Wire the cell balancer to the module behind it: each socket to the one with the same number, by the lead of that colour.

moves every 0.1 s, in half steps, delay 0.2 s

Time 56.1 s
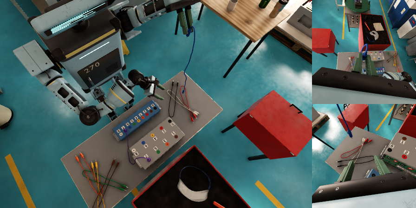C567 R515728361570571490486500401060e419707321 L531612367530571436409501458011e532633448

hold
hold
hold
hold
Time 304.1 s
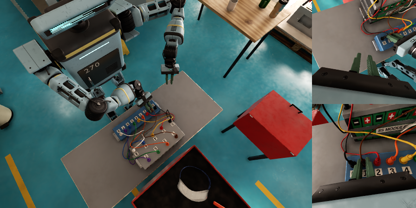C567 R497772351550570449429500430011e427698326 L526742389502589454400500496019e534672488

R499498504502500501508
hold
hold
hold
hold
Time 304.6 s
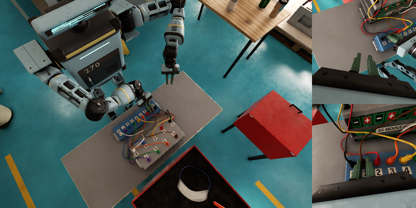C567 R497772351550570449429500430011e427698326 L526742389502589454400500496019e534672488

R497498500 L501500498
R492482506 L503494487496500499500
R483462512 L507486469488498498500
R471444510502498501500e495464475 L511476452480498499500
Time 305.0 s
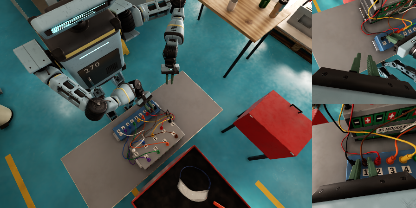C567 R497771352550570450429500430019e427698326 L526742389502589454400500495019e534671488

R460434498502494501500e486452463 L514468439474498500500
R452438471500490500500e465448442 L517466436473496498500
R446444443500488500500e443444425 L514468439474496497500
R440452428499486502500e427444419 L511474452478498498500
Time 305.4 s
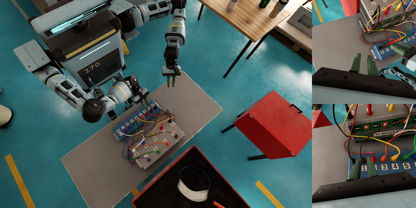C567 R491760353551571451431500428019e425691320 L528737379503581442400500494019e536671485

R437458425500484503500e414446422 L508482465486498499500
R437466425502484501500e404450428 L504490483493500499500
R436474424500484500500e392454437 L501498496497500500500
R434478423500484500500e384458446
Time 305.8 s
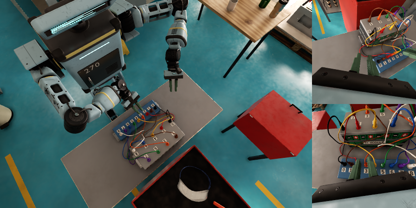C567 R478748339556571457439500421019e410679303 L531731369506572430400500492019e537670481

R433478421500484500500e375458454
R433484424502484501500e370464466
R434480423502484501500e357476478
R436478424500486500500e350492490
